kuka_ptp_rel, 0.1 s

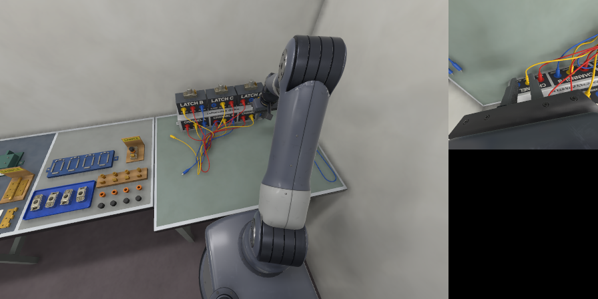R joints 19 45 79 8 42 -26, 589 -159 142, 26 1 -96, -3 100 0, 24. Torso joints 538. Base. Camera 12 138 753, 56 -12 -82, -20 -98 0

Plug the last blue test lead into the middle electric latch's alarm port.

PTP_REL {A1 2.47, A2 1.58, A3 -1.58, A4 0.81, A5 0.35, A6 -2.98}
